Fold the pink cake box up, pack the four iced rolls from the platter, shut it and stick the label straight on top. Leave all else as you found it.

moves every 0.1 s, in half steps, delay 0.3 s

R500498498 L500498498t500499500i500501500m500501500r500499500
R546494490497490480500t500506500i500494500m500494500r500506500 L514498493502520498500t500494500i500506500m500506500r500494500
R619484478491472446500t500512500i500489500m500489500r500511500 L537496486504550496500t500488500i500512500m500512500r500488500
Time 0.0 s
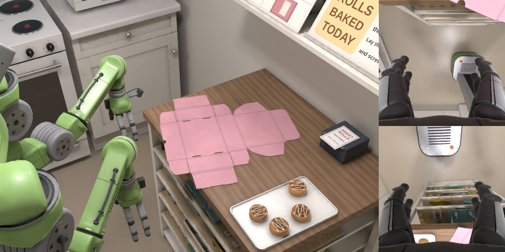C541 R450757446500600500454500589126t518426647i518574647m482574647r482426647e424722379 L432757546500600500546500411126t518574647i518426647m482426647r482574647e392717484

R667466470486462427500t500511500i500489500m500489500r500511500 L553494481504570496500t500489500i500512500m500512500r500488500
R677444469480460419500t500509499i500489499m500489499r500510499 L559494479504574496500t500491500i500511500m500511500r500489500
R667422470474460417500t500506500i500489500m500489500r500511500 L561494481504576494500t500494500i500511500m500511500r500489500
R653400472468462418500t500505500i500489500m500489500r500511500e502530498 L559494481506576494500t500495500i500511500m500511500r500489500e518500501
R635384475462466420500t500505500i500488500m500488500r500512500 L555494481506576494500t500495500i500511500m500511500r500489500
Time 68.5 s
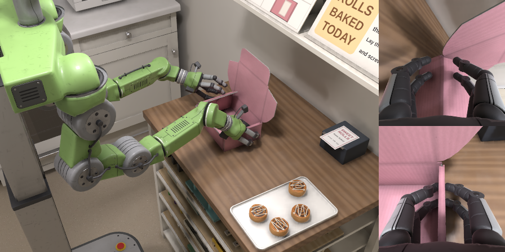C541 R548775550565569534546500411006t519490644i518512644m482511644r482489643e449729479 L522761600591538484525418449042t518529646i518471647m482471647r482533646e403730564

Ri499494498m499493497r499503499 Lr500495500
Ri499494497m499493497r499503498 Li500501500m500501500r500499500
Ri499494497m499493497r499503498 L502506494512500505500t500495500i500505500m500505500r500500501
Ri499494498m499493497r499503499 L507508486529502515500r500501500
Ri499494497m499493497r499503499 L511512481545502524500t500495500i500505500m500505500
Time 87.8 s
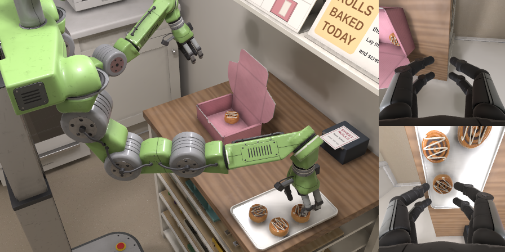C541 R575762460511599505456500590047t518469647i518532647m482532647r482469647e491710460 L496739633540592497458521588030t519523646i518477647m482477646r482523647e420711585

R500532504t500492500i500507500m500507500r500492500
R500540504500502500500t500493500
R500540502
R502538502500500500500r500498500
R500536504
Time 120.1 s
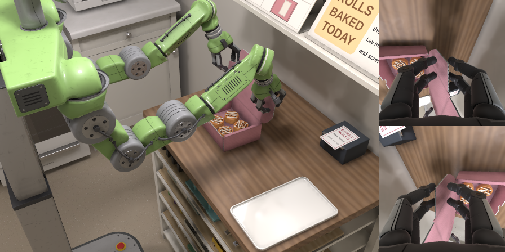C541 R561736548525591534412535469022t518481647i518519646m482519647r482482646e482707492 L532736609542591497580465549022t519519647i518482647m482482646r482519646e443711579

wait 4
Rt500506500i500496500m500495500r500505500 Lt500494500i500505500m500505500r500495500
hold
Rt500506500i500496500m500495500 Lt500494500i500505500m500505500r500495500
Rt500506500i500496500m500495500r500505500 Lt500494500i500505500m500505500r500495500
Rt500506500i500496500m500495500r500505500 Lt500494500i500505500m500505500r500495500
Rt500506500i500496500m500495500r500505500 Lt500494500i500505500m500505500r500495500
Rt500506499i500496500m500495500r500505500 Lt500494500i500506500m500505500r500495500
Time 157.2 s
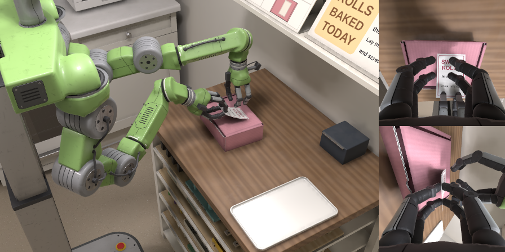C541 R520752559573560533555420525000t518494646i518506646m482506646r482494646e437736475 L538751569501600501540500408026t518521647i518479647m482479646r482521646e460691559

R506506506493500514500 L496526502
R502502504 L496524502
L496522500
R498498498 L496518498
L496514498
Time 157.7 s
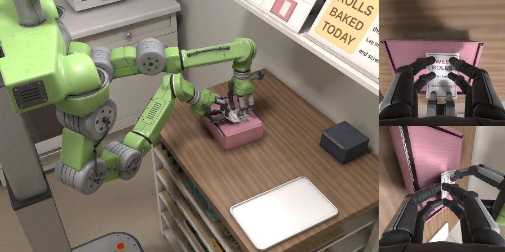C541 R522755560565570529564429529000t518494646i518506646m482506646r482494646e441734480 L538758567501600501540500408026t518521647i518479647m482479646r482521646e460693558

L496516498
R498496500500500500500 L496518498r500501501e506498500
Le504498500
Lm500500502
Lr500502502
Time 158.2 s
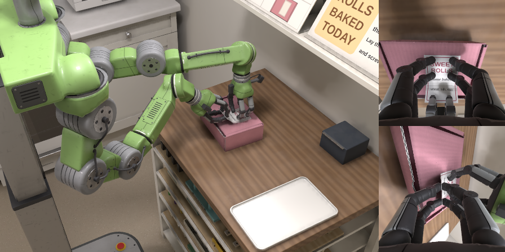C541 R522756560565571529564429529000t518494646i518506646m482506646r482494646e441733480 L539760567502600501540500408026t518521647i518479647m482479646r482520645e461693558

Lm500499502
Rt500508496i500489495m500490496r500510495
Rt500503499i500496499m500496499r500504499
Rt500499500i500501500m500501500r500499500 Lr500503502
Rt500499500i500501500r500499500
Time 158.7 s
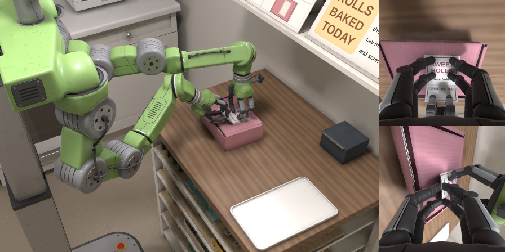C541 R522756560565571529565429529000t518494646i518506646m482506646r482494646e441733480 L539760567501600501540500408026t518521647i518479647m482479646r482520646e461692558

Rt500498499i500502499m500502499r500498499
Rt500499499i500503500m500503500r500499499 Lr500504502
Rt500496499i500507500m500506500r500495499
Rt500489499i500512500m500512500r500489499 Lm500498502
Rt501488499i500511501m500511501r500488499
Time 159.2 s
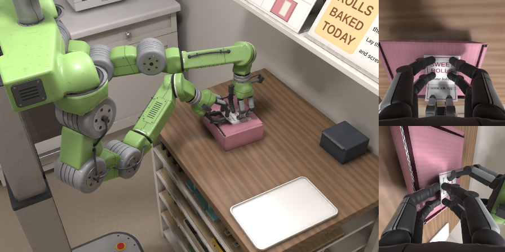C541 R522756560565571529564429529002t518490647i518508646m482508646r482490647e441733480 L539760567501600501540500408026t518521647i518479647m482480646r482520646e461692558

Rt501490499r500490499
Rm500504501r500494499 Li500499500r500505501
Ri500502500m500502500 Lm500497501
Rt500503499i500494498m500494498r500505498 Lt500499500
Rt500511497i500484494m500485495r500517495
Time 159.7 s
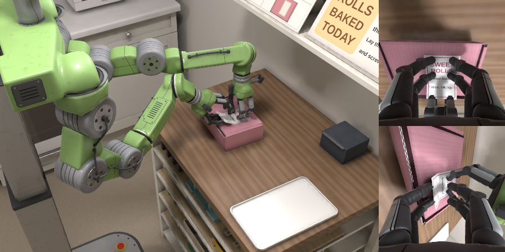C541 R522756560565570529564429529029t519474646i518520647m482520647r482475647e441733480 L539760567501600501540500408026t518521647i518479646m482480647r482520647e461693558

Rt500518494i500475489m500476490r500527490
Rt500519493i500476488m500476488r500527488 Lr500505502
Rt500508497i500491496m500491496r500512494 L494514500i500500501m500497501
R490488497502498500500t500503500i500499501m500499501r500507498
R486484495502496498500t500500501i500502503m500503503r500503500
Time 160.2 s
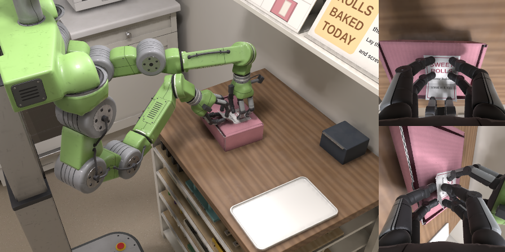C541 R522756560565571528564429529000t519487643i518501639m482502640r482489643e441733480 L539760567502600501540500408026t518521646i518479646m482479647r482521647e461693558

R482482493504494494500t500498502i500504504m500505504r500500501 Lt501500500
R476480491504492492500t500498501i500507504m500506503r500499500 Li500499501
R471478487504492492500t500501500i500504503m500503503r500501500 Lt500501500i500498501
R471476487506492492500t500502499i500503502m500502502r500502499 Lr500504501
R478480491504494496500i500502501m500502501r500503499
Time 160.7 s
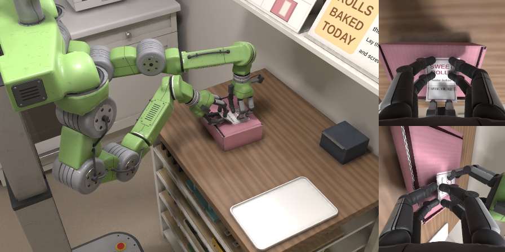C541 R519755559566568532561427530005t519483647i518504643m482506644r482485646e438734476 L539760567502600500540500408024t519520646i518480646m482479647r482521647e461693558

R488484497502496498500t500503499i500502501
R494490500i500502501m500502501r500505498
Rt500496501i500512502m500511502r500501498
Rt500495500i500513501m500512501r500499497
Rr500496499 Li500498501r500503502
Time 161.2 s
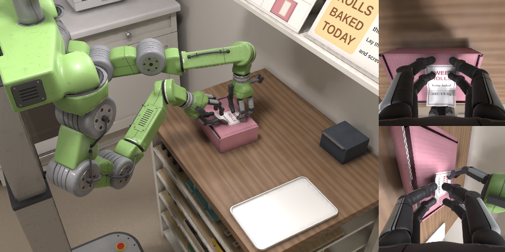C541 R516752557567565537557424532008t519484646i518508645m482509645r482480649e435735472 L538760567501600501540500408026t518521646i518479647m482479646r482522646e461693558

Rr500497500
R500498494e500504498 L496512500
R493490476498496504500e493504486 L496500500i500497501
R488484461496494506500 L488490497e488518497
R494482452496494506500e493498484 L463486484502498498500i500498500e459544488
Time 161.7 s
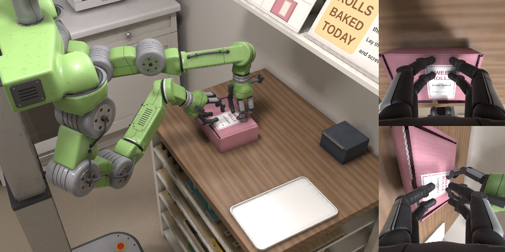C541 R515751557567565537557424531026t519479646i518521647m482521646r482479646e435735471 L538760567502600501540500408026t518521646i518479647m482479647r482521647e461693558

R499484450494494508500 L436484471504496494500i500501499m500501499r500499499
R505482446495496510500 L432490471m500502499r500497498
R515480433491500514500 L451500480
R530480424489502517500 L473512489500500500500i500501500
R542480420487504521500 L492522496
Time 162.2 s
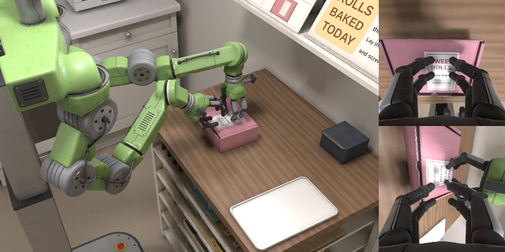C541 R515747544560571538560429537026t519479646i518521647m482521646r482479646e433734466 L529758563505600502541500409027t518521646i518478647m482478647r482523647e449703555

R546482418487508523500 L498522500
R544476418487510523500e547472520 L500512500
R544474418485512523500e561480523 L496504500
R546474420485514523500e571478522 L496492500
R539480434489512519500 L490484497m500500501r500500501
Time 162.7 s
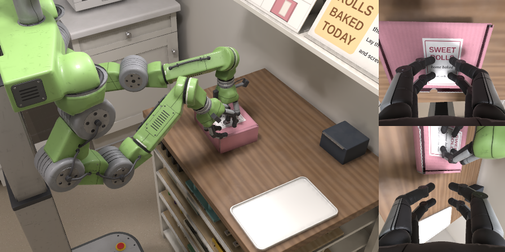C541 R525742523547584527574446541026t519479646i518521647m482521646r482479646e439728469 L526760561505600502542500409026t518521646i518479647m482479646r482521646e446706554

R518488465493506510500 L475480489
R499496488496502502500 L463486486
R494496500 L465496486
L476510491
R498498502 L490524497
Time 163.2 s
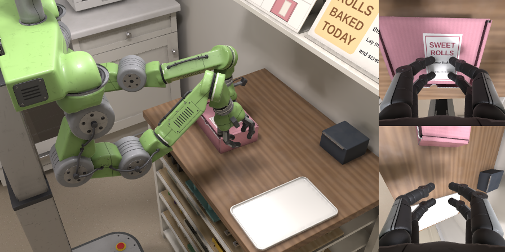C541 R533739509536591517583460539026t519479646i518521647m482521646r482479646e450723471 L522758560505600502541500409026t518521646i518479647m482479647r482521647e442706553

L498526500
L500514502
L498504502r500501500
L498492502
L496476506500500498500
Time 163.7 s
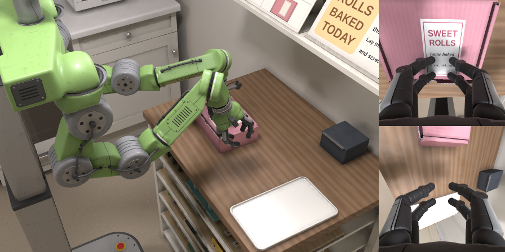C541 R532738509537591517583459539026t519479646i518521647m482521646r482479646e450723472 L519760558505600502541500409026t518521646i518479647m482479646r482520646e440708553

L489456517502500494500
L479448529503500490500
L474450539505500490500
L469458554505500490500
L464466572505500488500
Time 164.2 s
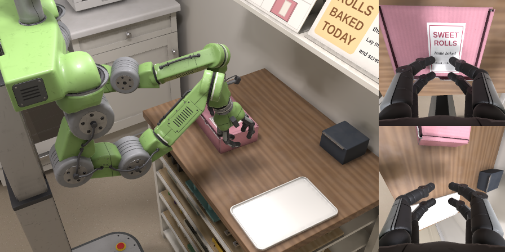C541 R532738509537591517583459539026t519479646i518521647m482521646r482479646e450723471 L518753562508600503541500409026t518521646i518479647m482479647r482521646e436706554

L458472582507500488500
Re502498502 L456474586507500488500e461524524
Re502496500 L456474584505500488500e465526524
Re500496500 L454474584505500488500e467520524
L456472584507500488500
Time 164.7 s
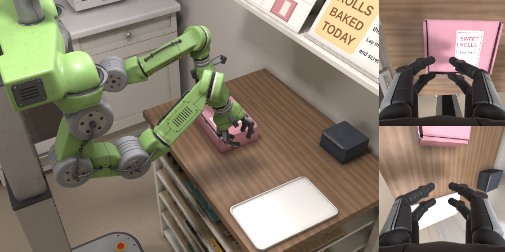C541 R532738509537591517583459539026t519479646i518521647m482521646r482479646e450723471 L509744581520598509541500409026t518521646i518479647m482479647r482521646e425710559

L456474584507500488500
L463478568506500492500
L480490535504498496500
L494496508
hold
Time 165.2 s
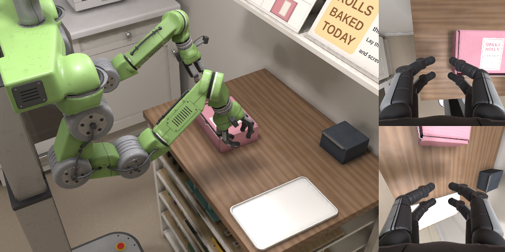C541 R532738509537591517583459539026t519479646i518521647m482521646r482479646e450722471 L498738602531594513541500409026t518521646i518479647m482479647r482521646e417714565

hold
hold
hold
hold
hold
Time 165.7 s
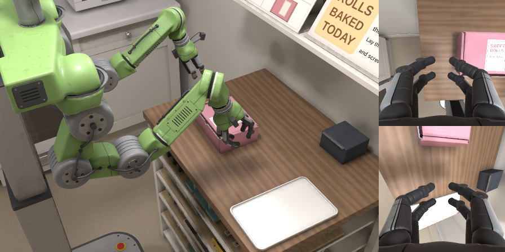C541 R532738509537591517583459539026t519479646i518521647m482521646r482479646e450722471 L498737604531594514542500409026t518521646i518479647m482479647r482521646e416714565

hold
hold
hold
hold
hold
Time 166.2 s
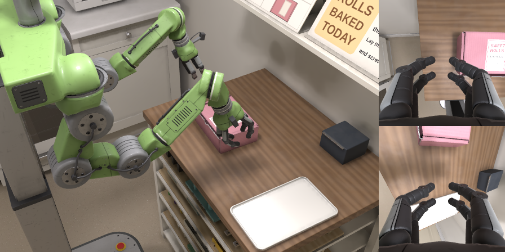C541 R532738509537591517583459539026t519479646i518521647m482521646r482479646e450722471 L498737604531594514542500409026t518521646i518479647m482479647r482521646e416714565

hold
hold
hold
hold
hold
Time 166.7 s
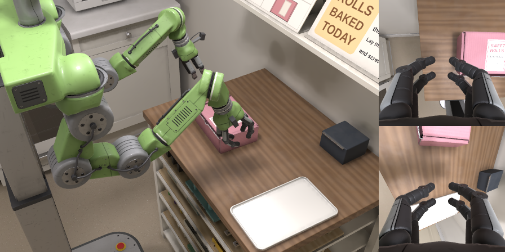C541 R532738509537591517583459539026t519479646i518521647m482521646r482479646e450722471 L498737604531594514542500409026t518521646i518479647m482479647r482521646e416714565

done
